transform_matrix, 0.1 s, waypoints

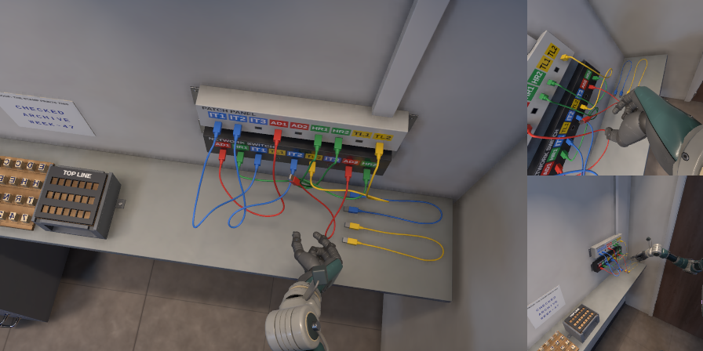R 582 -295 1111, 80 43 -43, 24 -87 -43, 17, tips 14 24 124, 15 70 126, 7 43 75, -10 40 66, -21 39 60. Base. Camera 307 -247 2076, 38 6 -93, 15 -99 0
matrix: 0.553 0.242 0.797 0.582 -0.236 -0.872 0.429 -0.295 0.799 -0.425 -0.425 1.111; gripper: 0.017; thumb: 0.014 0.024 0.124; index: 0.015 0.070 0.126; middle: 0.007 0.043 0.075; ring: -0.010 0.040 0.066; little: -0.021 0.039 0.060
base: 0.000 0.000 0.000

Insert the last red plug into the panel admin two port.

matrix: 0.524 0.299 0.797 0.585 -0.190 -0.871 0.452 -0.295 0.830 -0.389 -0.400 1.109; gripper: 0.016; thumb: 0.015 0.025 0.124; index: 0.015 0.067 0.126; little: -0.022 0.039 0.059
base: 0.000 0.001 0.000
